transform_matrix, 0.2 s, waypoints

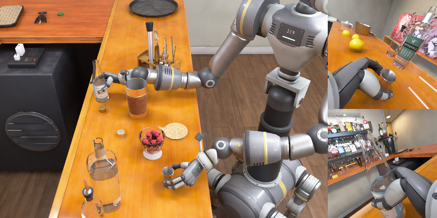R 547 -623 75, 85 -21 -48, -14 -98 17, 49, tips 12 9 104, 17 78 107, 3 65 106, -11 68 102, -23 70 92. L 664 -61 47, 41 -76 -50, -87 -50 5, 47, tips 12 -10 104, 19 -69 105, 5 -69 105, -8 -34 55, -18 -33 50. Camera 1188 441 923, -55 -55 -63, -71 71 0
right matrix: 0.504 -0.144 0.852 0.547 0.074 -0.975 -0.209 -0.623 0.861 0.168 -0.481 0.075; gripper: 0.049; thumb: 0.012 0.009 0.104; index: 0.017 0.078 0.107; middle: 0.003 0.065 0.106; ring: -0.011 0.068 0.102; little: -0.023 0.070 0.092
left matrix: 0.284 -0.866 0.411 0.664 -0.414 -0.498 -0.762 -0.061 0.865 0.046 -0.500 0.047; gripper: 0.047; thumb: 0.012 -0.010 0.104; index: 0.019 -0.069 0.105; middle: 0.005 -0.069 0.105; ring: -0.008 -0.034 0.055; little: -0.018 -0.033 0.050

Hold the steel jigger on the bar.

right matrix: 0.505 -0.144 0.851 0.547 0.074 -0.975 -0.209 -0.623 0.860 0.169 -0.481 0.075; gripper: 0.034; thumb: 0.015 0.049 0.092; index: 0.017 0.070 0.108; middle: 0.003 0.048 0.100; ring: -0.010 0.065 0.101; little: -0.023 0.071 0.092
left matrix: 0.284 -0.866 0.411 0.665 -0.414 -0.498 -0.762 -0.062 0.865 0.047 -0.500 0.047; gripper: 0.039; thumb: 0.012 -0.015 0.104; index: 0.019 -0.064 0.105; middle: 0.005 -0.064 0.105
